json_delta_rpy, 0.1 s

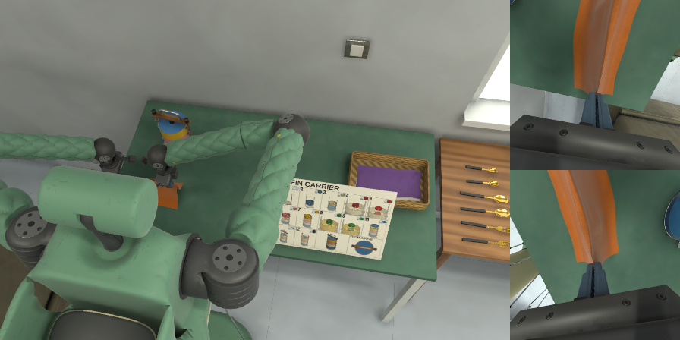R 549 167 103, 0 1 -100, 100 4 0, 2. L 539 375 105, -1 0 -100, -100 -4 1, 2. Base. Camera -227 -406 1672, 49 14 -86, 20 -98 -5

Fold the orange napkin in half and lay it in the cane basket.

{"right": {"position": {"x": 0.9, "y": 0.1, "z": 10.0}, "grip": 0.04}, "left": {"position": {"x": 1.0, "y": -0.1, "z": 10.1}, "grip": 0.04}}
